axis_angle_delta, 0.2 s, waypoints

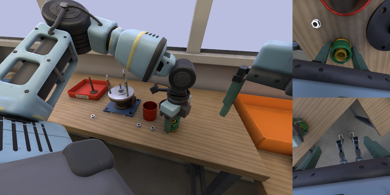R 432 17 207, 0 0 -100, 0 -100 0, 110. L 484 210 13, 0 0 -100, 100 0 0, 52. Camera 202 63 358, 57 58 -58, 71 -70 0

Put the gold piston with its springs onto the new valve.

left position: 0.0 0.0 0.2; gripper: 4.2
